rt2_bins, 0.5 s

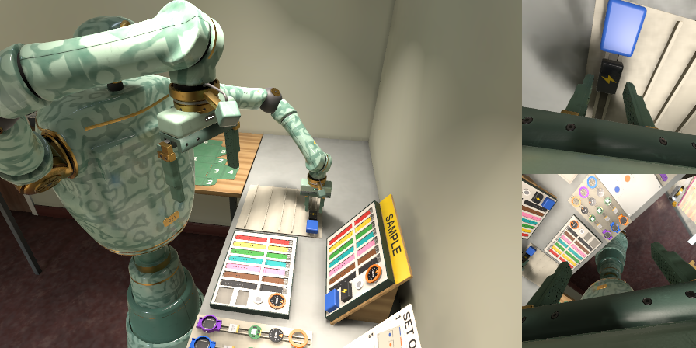R 463 -158 583, 3 0 -100, -10 -99 0, 110. L 393 468 59, 0 0 -100, -92 -40 0, 42. Base. Camera 790 -491 885, -46 70 -55, 83 55 -1

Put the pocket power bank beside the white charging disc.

0 128 128 128 128 128 128 0 128 127 113 128 126 128 158 128 128 128
